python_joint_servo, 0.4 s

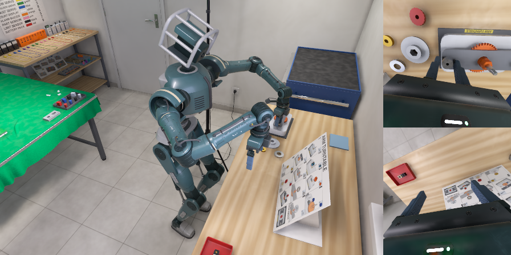R joints 90 44 -64 90 90 -116 46, 487 -252 317, 0 0 -100, 0 100 0, 110. L joints 74 62 -86 100 81 -81 29, 449 329 87, 0 1 -100, 15 99 1, 34. Torso joints 413. Base. Camera 669 -992 1037, -42 67 -61, 86 51 -3
right.servo_j([1.564, 0.773, -1.119, 1.578, 1.568, -2.017, 0.803])
right.gripper.move(0.110)
left.servo_j([1.295, 1.090, -1.509, 1.746, 1.409, -1.422, 0.511])
left.gripper.move(0.034)
torso.move(0.413)
base.move(0.000, 0.000, 0.000)

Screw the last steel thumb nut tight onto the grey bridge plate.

left.servo_j([1.269, 1.088, -1.476, 1.745, 1.400, -1.434, 1.461])
